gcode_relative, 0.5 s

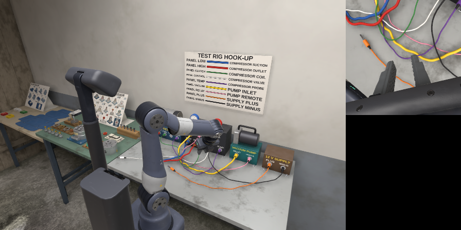R 419 -67 996, 32 38 -87, 77 -64 1, 29. Base. Camera -466 -441 1643, 77 49 -41, 52 -85 -3

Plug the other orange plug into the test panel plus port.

G91 G1 X-33.8 Y97.2 Z-58.0 A0.1 B-0.3 C13.8 S29.4
